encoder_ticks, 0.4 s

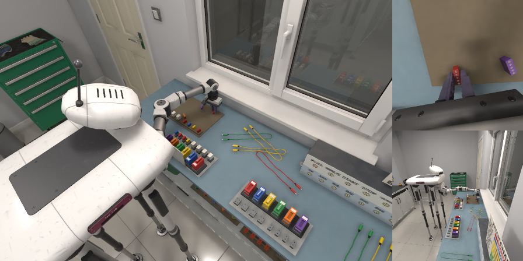R joints -49 87 93 66 91 85 155, 858 181 31, 1 0 -100, -14 99 -1, 14. Torso joints 592. Base. Camera 6 -587 1127, 43 51 -75, 67 -73 -10
1486,3039,3111,2795,3086,3015,3815,14,592,0,0,2048

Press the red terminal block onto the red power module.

1485,3044,3108,2801,3083,3019,3808,0,592,0,0,2048
